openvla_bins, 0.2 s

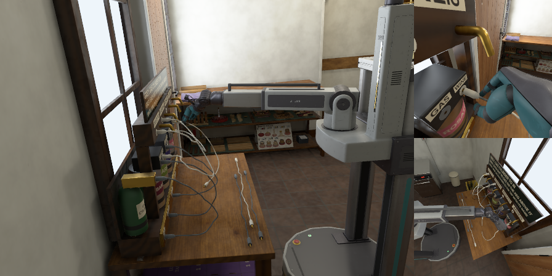R -139 -93 1752, -54 81 24, -10 -34 94, 5, tips 15 30 122, 16 63 122, 6 36 87, -9 32 78, -18 32 70. Base. Camera 798, -8 -94 -34

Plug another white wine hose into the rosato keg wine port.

128 128 128 128 128 128 0 128 130 128 129 126 128 128 128 128 128 128 128 128 128 128 128 128 128
